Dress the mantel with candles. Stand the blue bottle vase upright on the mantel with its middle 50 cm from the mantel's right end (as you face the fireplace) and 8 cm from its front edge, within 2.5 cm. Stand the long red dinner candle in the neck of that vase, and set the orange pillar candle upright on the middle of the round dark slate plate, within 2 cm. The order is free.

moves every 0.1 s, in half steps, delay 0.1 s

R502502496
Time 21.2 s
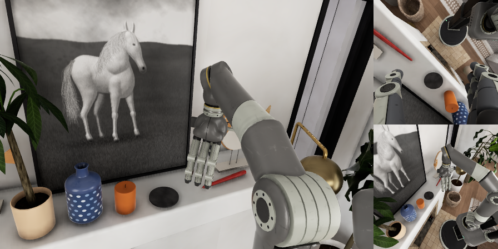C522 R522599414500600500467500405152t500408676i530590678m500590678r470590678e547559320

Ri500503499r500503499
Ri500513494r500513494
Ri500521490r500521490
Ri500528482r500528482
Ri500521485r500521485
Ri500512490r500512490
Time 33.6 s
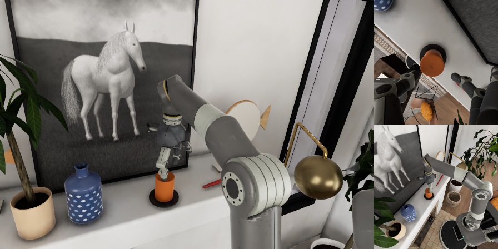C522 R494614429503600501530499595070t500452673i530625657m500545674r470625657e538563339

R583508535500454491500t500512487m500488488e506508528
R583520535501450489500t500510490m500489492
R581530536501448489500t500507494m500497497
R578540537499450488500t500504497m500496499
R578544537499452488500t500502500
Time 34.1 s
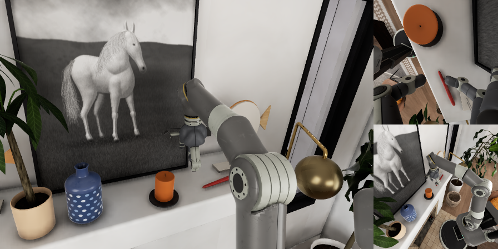C522 R516618440511599504484498599039t500467658i530625657m500530660r470625657e542564342

R577540534499454488500t500500503m500499500
R570532530500458491500t500497505i500497503m500492497r500497503
R551522520501468494500t500494503i500499500m500499500r500499500
R531512510500480496500t500503499
R515506501i500501499r500501499
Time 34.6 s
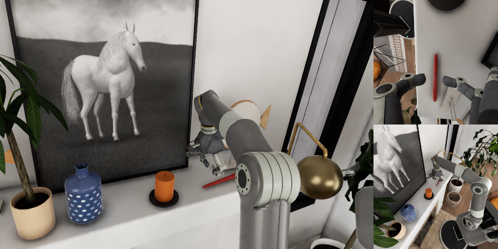C522 R533627449516598508448502586037t500465660i530623659m500525659r470623659e545564345

R503502495501498498500t500505498i500505496r500505496
Ri500505496r500505496
hold
hold
hold
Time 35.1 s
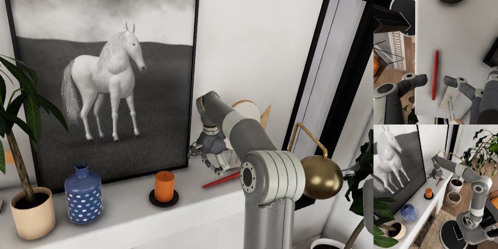C522 R535627450517598508446503584034t500470658i530624658m500527660r470624658e545564344

hold
R495500488
R495500488
R494500490
hold
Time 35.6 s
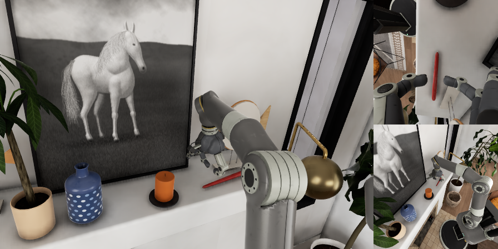C522 R534627449517598508446502584034t500470658i530623658m500527660r470623658e545563342

hold
hold
hold
R505510498497500505500
R506522501494500511500
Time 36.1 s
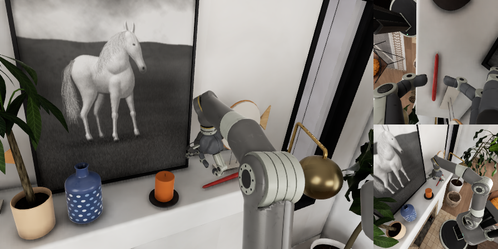C522 R533627448517598508446502584034t500470658i530623658m500527660r470623658e545564343

R512538507493500517500
R519548510491502520500
R520550509492502519500
R517548507494500515500
R511544501
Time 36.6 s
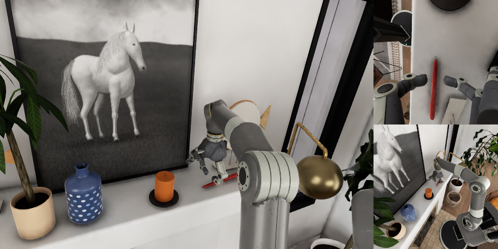C522 R534638450502600501447500585034t500470658i530623658m500527660r470623658e548566349

R502536496
R496530491
R491524486
R488512485
hold
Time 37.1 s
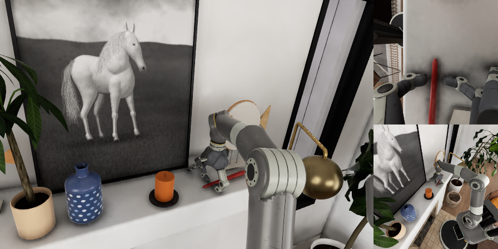C522 R536647451500600500447500585034t500470658i530623658m500527660r470623658e548566349

hold
Rt500503500m500496500
R489500487t500504500
R489500492500500500500t500504500m500495500
Rt500504500m500496500
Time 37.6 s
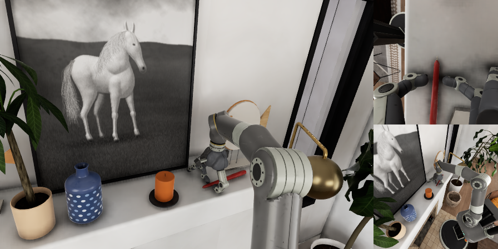C522 R536647450500600500447500585028t500473658i530623658m500524660r470623658e547564346

Rt500503500m500496500
Rt500503500m500496500
Rt500503500m500496501
Rt500504500m500496501
Rm500495500
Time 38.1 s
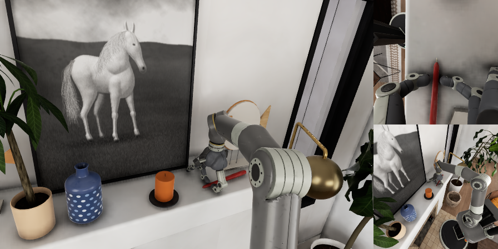C522 R535647450500600500447500585019t500477658i530623658m500519660r470623658e547564346

Rt500504500m500495500
Rt500504500m500495500
Rt500504500m500495500
Rt500505500m500495500
Rt500503498i500501499m500494497r500501499
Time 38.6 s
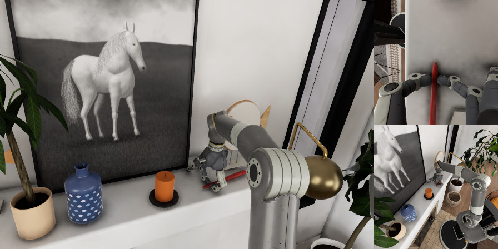C522 R535647450500600500447500585009t500481659i530623658m500513661r470623658e547565346

Rt500509494i500498502m500484490r500498502
Rt500515489i500494505m500475481r500494505
R499502497t500516489i500491507m500474481r500491507
Rt500517489i500490507m500473481r500490507
Rt500517490i500492506m500474482r500492506
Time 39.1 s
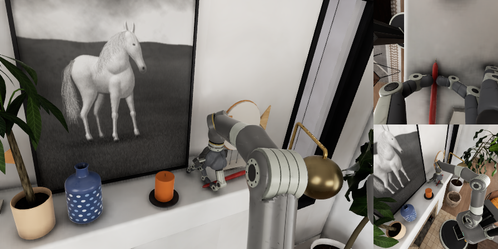C522 R534647450499600500447499585004t500483657i530616664m500511659r470617664e547565347

Ri500494504r500494504
Rr500496503
R504504493
R504492493498500499500
R499478493
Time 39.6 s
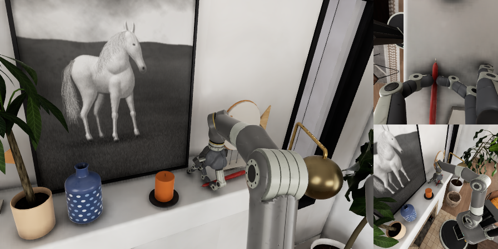C522 R534646450498600502447498585004t500483657i530609670m500511659r470610669e548565347

R490464488498500504500
R482456483500502509500
R468444472499504515500
R454430460497508523500i500504497m500473482r500499500
R444424457497510528500
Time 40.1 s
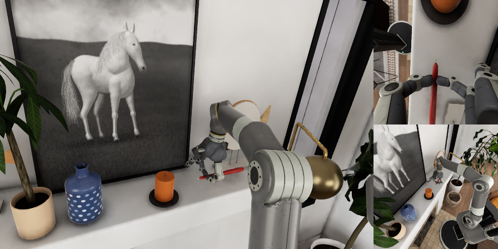C522 R528633446489599501450494586004t500484657i530603673m500511659r470608670e548564343

R439426457498510529500
R437426457497510530500
R437426460495510531500
R436426462494510533500
R437428465494510533500
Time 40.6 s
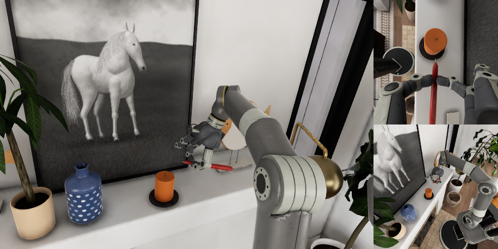C522 R511612436462592500462484591004t500483657i530602674m500510660r470601674e547561333

R439428465494510533500
R442430469491510534500
R443430472491508534500
R442432474491508534500
R442432476490510536500
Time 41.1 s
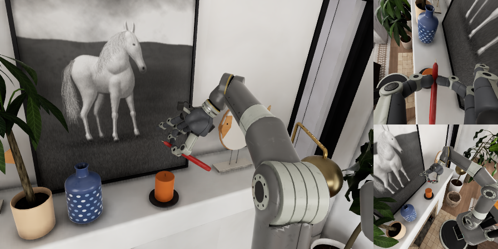C522 R491591426436577499475481595004t500483657i530602674m500510660r470601674e547560328

R444432477490508536500
R444434477488508535500
R443434479488508535500
R440434477488506535500
R430436470488506535500
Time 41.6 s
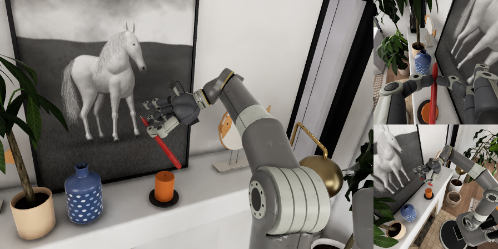C522 R472572420415552498488486598004t500483657i530602674m500510660r470601674e547560325

R423440466490506536500
R420440462491504534500
R420442462489504533500
R422444463489504533500
R427450466492504532500
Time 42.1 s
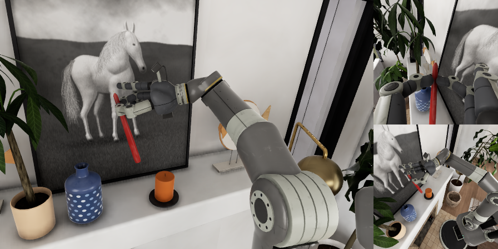C522 R450553412403523497496494600004t500483657i530602674m500510660r470601674e546559320

R436454471493504530500
R457468479493502521500
R473482483497502514500
R484492487
hold
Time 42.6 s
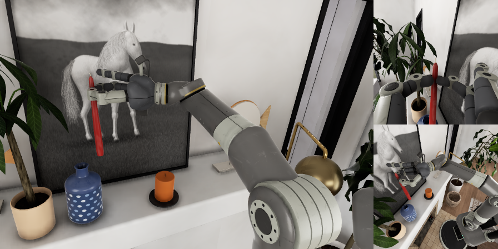C522 R435543407400503498498499600004t500483657i530602674m500510660r470601674e545559316

R502500496
hold
hold
hold
hold
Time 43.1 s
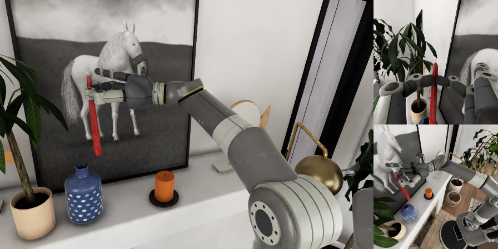C522 R435543406400502498498499600004t500483657i530602674m500510660r470601674e545559316

hold
R507502499
R509502500
R511504501
R508504502
hold
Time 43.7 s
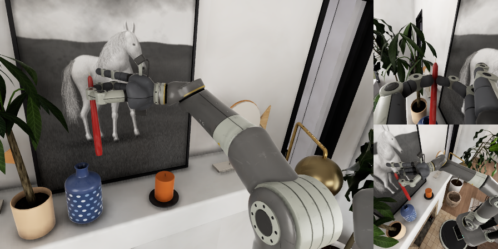C522 R436543407400502499498499600004t500483657i530602674m500510660r470601674e545559316

hold
R505500496
hold
R498502495
R484502487499500502500
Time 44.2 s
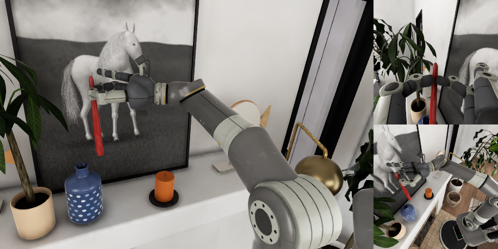C522 R436543407400502498498499600004t500483657i530602674m500510660r470601674e545559316

R467504480
R457504475499500502500
R460510477
R477520483
R491526491
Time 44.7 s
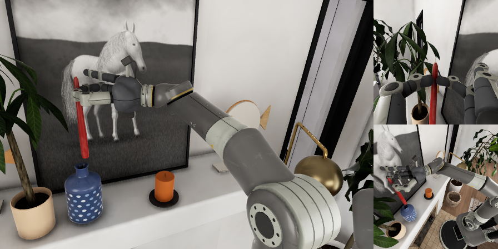C522 R426544403400501498498500600004t500483657i530602674m500510660r470601674e544559316

R501528494
R504532497
R504532497
R504536497
R504546497
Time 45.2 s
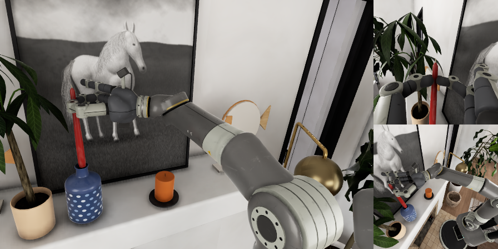C522 R425552402400501498498500600004t500483657i530602674m500510660r470601674e545559315

R504560497
R504576497
R504584497
R504588497t500516490m500473480
R503588499
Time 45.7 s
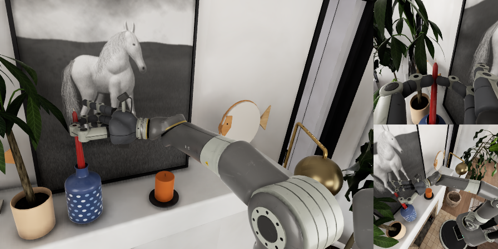C522 R425570402400501499499500600004t500483657i530602674m500510660r470601674e545559315

R503586499
R504578497
R504562497
R504546497
R504534497
